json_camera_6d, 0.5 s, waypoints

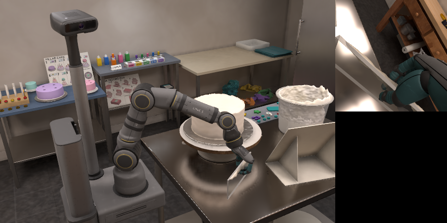R 287 230 1235, -9 85 52, 78 39 -50, 1, tips 11 26 105, 18 38 100, 3 40 101. Base. Camera 895, -4 -91 -42
{"arm": {"position": [0.287, 0.230, 1.235], "rotation": [0.621, -0.355, 0.699, 0.778, 0.385, -0.496], "gripper": 0.001, "thumb": [0.011, 0.026, 0.105], "index": [0.018, 0.038, 0.100], "middle": [0.003, 0.040, 0.101]}, "base": [0.000, 0.000, 0.000]}

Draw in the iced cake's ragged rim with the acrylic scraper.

{"arm": {"position": [0.256, 0.131, 1.239], "rotation": [0.285, -0.507, 0.813, 0.957, 0.102, -0.272], "gripper": 0.000, "thumb": [0.011, 0.041, 0.101], "index": [0.016, 0.030, 0.096], "middle": [0.004, 0.035, 0.098]}, "base": [0.000, 0.000, 0.000]}
